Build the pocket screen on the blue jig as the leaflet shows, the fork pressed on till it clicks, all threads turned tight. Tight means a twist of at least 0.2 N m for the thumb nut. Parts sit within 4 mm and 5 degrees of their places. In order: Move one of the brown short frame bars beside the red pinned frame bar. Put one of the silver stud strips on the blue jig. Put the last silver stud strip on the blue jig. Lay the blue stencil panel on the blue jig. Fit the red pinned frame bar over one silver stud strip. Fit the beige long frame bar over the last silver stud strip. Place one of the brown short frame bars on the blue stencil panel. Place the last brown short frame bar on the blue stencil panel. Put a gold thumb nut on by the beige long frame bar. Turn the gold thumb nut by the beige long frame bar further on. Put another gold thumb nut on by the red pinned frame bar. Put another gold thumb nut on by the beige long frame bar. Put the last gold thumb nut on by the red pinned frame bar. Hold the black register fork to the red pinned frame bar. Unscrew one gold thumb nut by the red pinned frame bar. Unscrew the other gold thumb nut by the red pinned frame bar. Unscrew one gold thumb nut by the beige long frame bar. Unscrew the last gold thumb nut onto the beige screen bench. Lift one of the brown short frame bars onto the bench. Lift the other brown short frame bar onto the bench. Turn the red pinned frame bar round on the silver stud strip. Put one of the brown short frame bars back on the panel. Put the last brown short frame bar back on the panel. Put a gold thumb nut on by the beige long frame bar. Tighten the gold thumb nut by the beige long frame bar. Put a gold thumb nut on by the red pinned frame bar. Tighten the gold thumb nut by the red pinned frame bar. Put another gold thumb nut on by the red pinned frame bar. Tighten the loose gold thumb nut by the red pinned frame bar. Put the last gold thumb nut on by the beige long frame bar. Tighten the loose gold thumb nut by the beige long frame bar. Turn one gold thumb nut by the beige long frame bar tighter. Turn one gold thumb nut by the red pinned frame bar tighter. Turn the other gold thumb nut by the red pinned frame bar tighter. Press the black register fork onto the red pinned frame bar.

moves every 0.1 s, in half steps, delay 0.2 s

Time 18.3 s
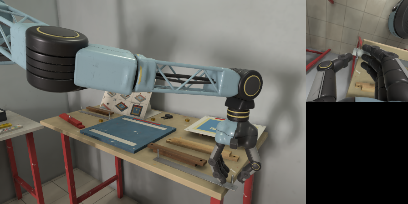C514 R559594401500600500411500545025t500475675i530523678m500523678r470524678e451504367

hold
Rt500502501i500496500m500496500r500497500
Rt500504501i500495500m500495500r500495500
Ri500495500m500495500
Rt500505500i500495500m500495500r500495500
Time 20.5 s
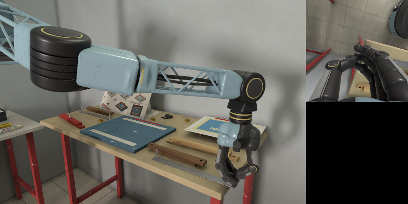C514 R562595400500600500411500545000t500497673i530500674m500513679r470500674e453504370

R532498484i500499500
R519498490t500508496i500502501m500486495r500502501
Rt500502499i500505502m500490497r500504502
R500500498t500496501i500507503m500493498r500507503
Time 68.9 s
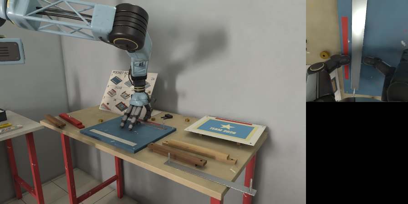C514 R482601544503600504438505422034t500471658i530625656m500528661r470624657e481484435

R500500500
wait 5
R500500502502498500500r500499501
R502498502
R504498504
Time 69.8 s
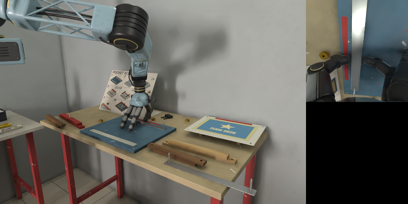C514 R482601544503600504438505422034t500471658i530625656m500528660r470625657e481485435

R505500505r500500501
R503500506
R504500504
hold
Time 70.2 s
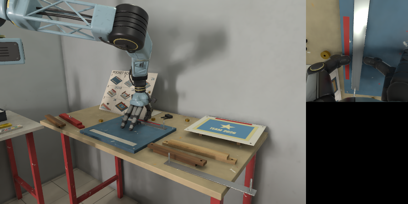C514 R482601545503600504439505421034t500471658i530625656m500528660r470625657e481485436

Rr500502499
hold
hold
R500492500500500498500r500499500
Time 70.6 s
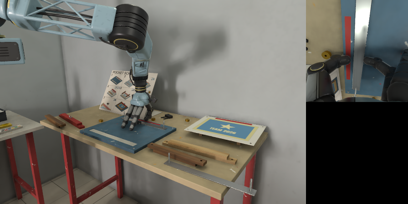C514 R483601545503600504439505421034t500471658i530625656m500528660r470625657e481485436

R500486500r500499501
R500486500
R500494500
hold
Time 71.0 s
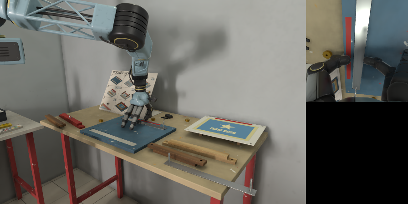C514 R483600545504600504439506421034t500470658i530625656m500528660r470624657e481484436

hold
R496500498
R495502495
R495506493
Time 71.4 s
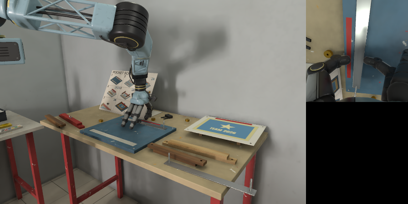C514 R483599545504600504439506421034t500470658i530625656m500528660r470624657e481483436

R495510493
hold
hold
hold
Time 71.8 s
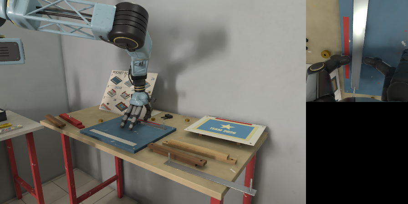C514 R482600544504600505439506421034t500470658i530625656m500528660r470624657e481484435

hold
R500502500
R500504500
R500506500
R500506500
R500506498
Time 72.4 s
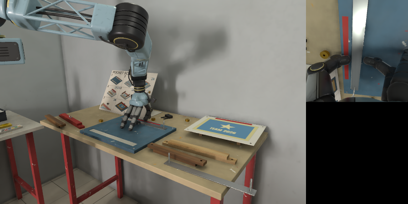C514 R482601544504600504439506421034t500470658i530625656m500528660r470625657e481484435

R500500500
hold
Ri500499501
hold
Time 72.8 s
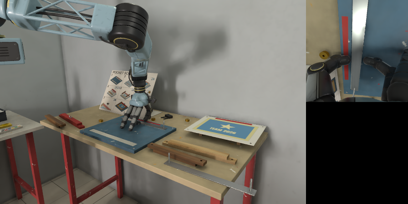C514 R482601544503600504439505421034t500470658i530625656m500528660r470625657e481484436

hold
Ri500501499
hold
R500500500
R502498502i500499500
R504498504i500499501
R505500507
R505500507
R504500504
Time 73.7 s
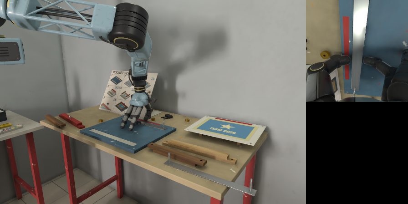C514 R482601544503600504439505421034t500471658i530625657m500528660r470625657e481484436

hold
hold
R502492500500502498500
R502486500
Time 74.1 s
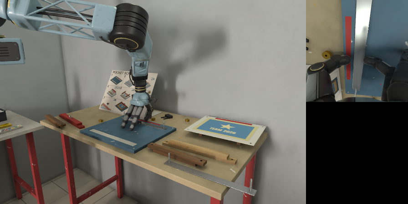C514 R483601545503600504439506421034t500471658i530625657m500528660r470625657e481484437

R500488500
hold
R498500500500500502500
hold
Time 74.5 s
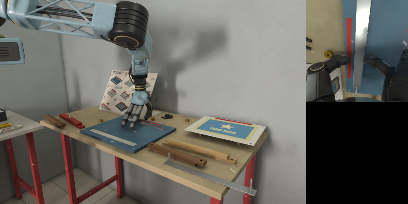C514 R483599545504600504438506421034t500471658i530625657m500528660r470625657e481483437

R500498500
hold
hold
R498502498
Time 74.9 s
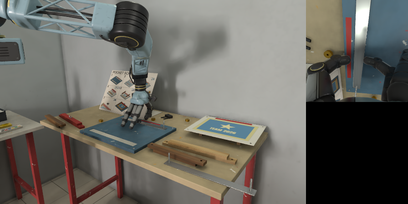C514 R483599545503600504438505422034t500471658i530625657m500528660r470625657e481483436

R495502495
R493506493
R495508491
R497508494
hold
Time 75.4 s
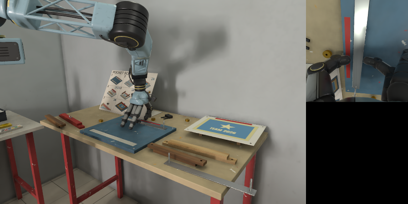C514 R482599545504600504438506421034t500471658i530625657m500528660r470625657e481483436

hold
hold
R500500500
R500504500
R500506500
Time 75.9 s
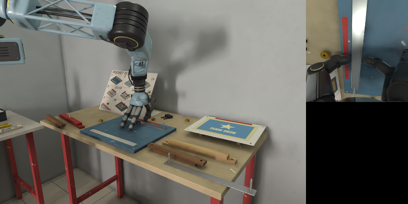C514 R482600544504600504438506421034t500471658i530625657m500528660r470625657e481483435

R500506500
R500504500i500501499
R500500500
Ri500501499
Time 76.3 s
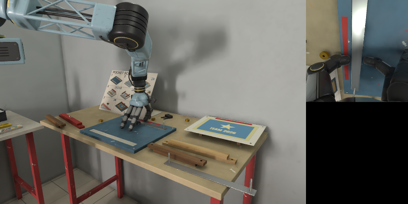C514 R482601544503600504438505421034t500471658i530625657m500528660r470625657e481484436

Ri500499500
Ri500499501
hold
hold
R502500502
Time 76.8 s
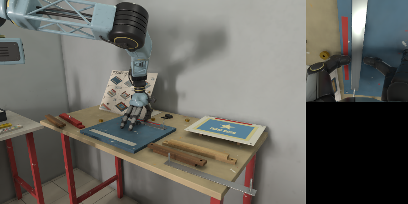C514 R482601544503600504438505421034t500471658i530626656m500528660r470625657e481484436

R504498504
R504498504
R504500504
R504500504
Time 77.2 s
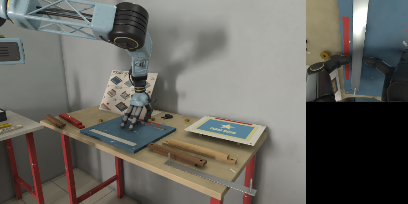C514 R482601545503600504438505421034t500471658i530625657m500528660r470625657e481484436

R504500504
R504500504
hold
hold
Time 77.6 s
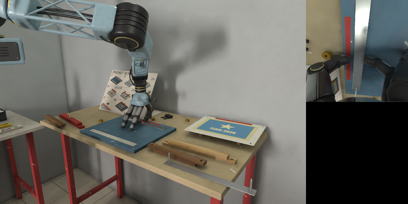C514 R483601545503600504438505421034t500471658i530625657m500528660r470625657e481484437

hold
R500492500m500499499
R500486500500498500500
R500488500
hold
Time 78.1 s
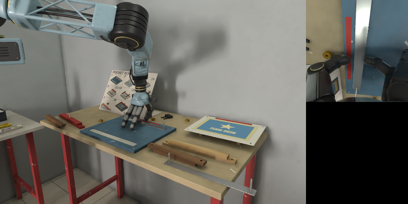C514 R483600546503600504438505421034t500471658i530625657m500528660r470625657e481483437

hold
R498500498
R496500496498500502500
R496504496496500504500
R496508496496500504500
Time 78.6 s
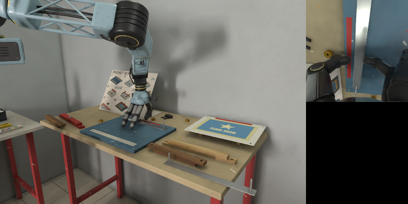C514 R483599545503600504439505421034t500471658i530625657m500527660r470625657e482482437

R498508498
hold
hold
R498500500
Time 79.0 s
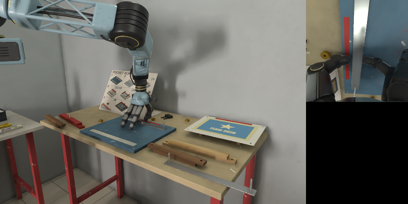C514 R482600544501600502439502421034t500471658i530625657m500527660r470625657e481483438

hold
hold
R500504500
R500506500
R500506500
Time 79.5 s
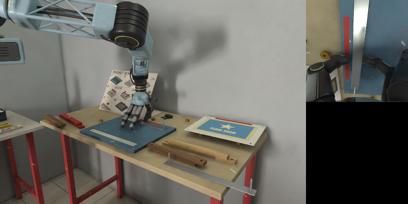C514 R482600544501600502439502421034t500471658i530625657m500527660r470625657e481483438

R500504500
R500504500
R500504500
R500506500m500501501
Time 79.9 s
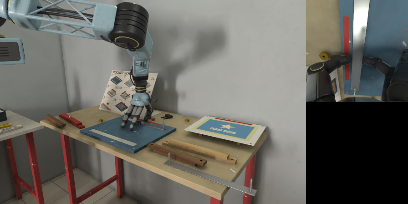C514 R482601544501600502439502421034t500471658i530625657m500527660r470625657e481483438

R500500500
hold
Rm500501502
hold
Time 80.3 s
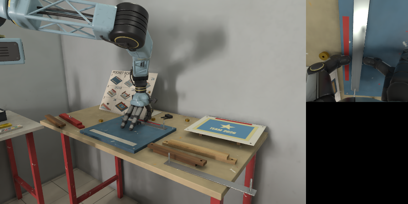C514 R482602544501600502439502421034t500470658i530625657m500527659r470625657e481483438

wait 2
R502500502
R504500504498502502500
R505502507m500501501
R503502506
R504502504
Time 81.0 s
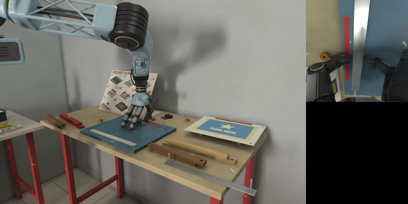C514 R482601545501600501438501421034t500470658i530625657m500528660r470625657e481483439

R504502502
R504502502
hold
hold
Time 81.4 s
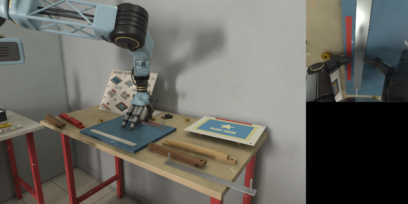C514 R483601546500600501438501421035t500470658i530625657m500528660r470625657e481483440

hold
R500494500m500499500
R500486500
hold
hold
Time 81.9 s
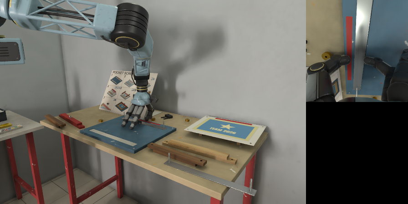C514 R483600546501600501438501421035t500470658i530625657m500528661r470625657e482483440

hold
hold
hold
R500478500
R502454496
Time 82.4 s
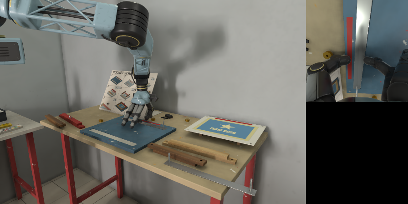C514 R483600546501600501438501421034t500470658i530625657m500528661r470625657e482482440

R510426483502500498500e504458464
R517416462502500496500
R530432429505498493500
R544456402510498487500e489454384
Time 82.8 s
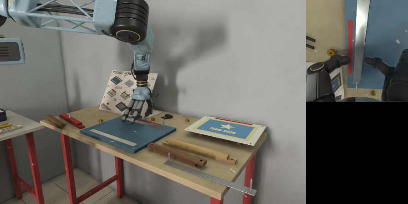C514 R484592545501600501438502421034t500470658i530625657m500528661r470625657e482477437

R550482385510500483500e481468371
R550494379508500481500e473480370
R552500381504500484500
R552502383501500490500
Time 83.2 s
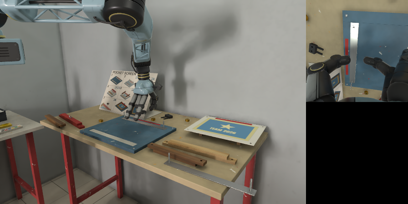C514 R493581524512599507439513421034t500470658i530625657m500528661r470625657e479467410

R554500382499500494500e467474407
R552500381496500498500e466476415
R552500383494500497500e466478426
R552500383494500499500e466478432
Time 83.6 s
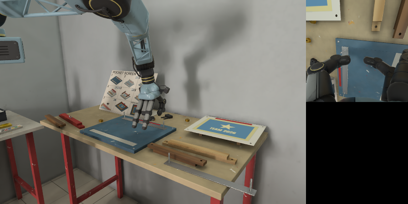C514 R503582503518598509441518421034t500470658i530625657m500528661r470625657e474463395

R554498383494500499500e465478436
R554500382496500500500e463480437
R554500383496500498500e463480441
R554500383494500497500e462484443
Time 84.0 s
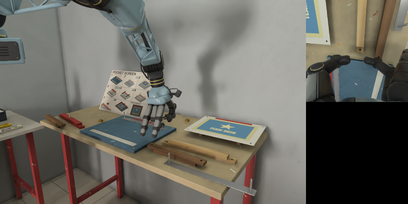C514 R514581479519598505441516421034t500470658i530625657m500528661r470625657e467459380

R552498383494500499500e467486454
R552500383496500502500e467488456
R554500383495500507500e472496463
R556498384496500514500e479506471
